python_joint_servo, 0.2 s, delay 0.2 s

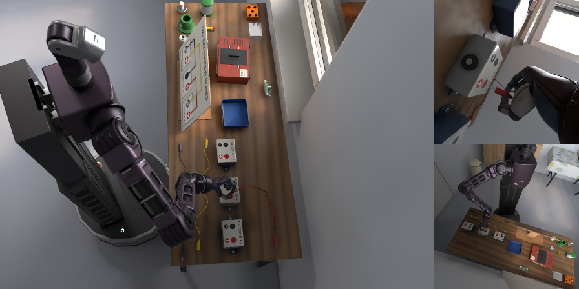R joints 27 67 -88 111 -37 -72 49, 390 -361 96, 42 -79 -45, 87 49 -6, 2, tips 15 28 89, 16 46 92, 5 38 52, -9 37 47, -19 35 43. Torso joints 725. Base. Camera 90 -630 1503, 22 31 -92, 90 -43 7
arm.servo_j([0.463, 1.167, -1.539, 1.944, -0.644, -1.261, 0.852])
arm.gripper.move(0.002)
arm.move_thumb(0.015, 0.028, 0.089)
arm.move_index(0.016, 0.046, 0.092)
arm.move_middle(0.005, 0.038, 0.052)
arm.move_ring(-0.009, 0.037, 0.047)
arm.move_little(-0.019, 0.035, 0.043)
torso.move(0.725)
base.move(0.000, 0.000, 0.000)

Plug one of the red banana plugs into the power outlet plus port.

arm.servo_j([0.418, 1.115, -1.545, 1.871, -0.789, -1.346, 0.912])
arm.gripper.move(0.000)
arm.move_thumb(0.016, 0.041, 0.083)
arm.move_index(0.018, 0.034, 0.084)
arm.move_middle(0.005, 0.038, 0.053)
arm.move_ring(-0.009, 0.036, 0.046)
arm.move_little(-0.018, 0.035, 0.043)
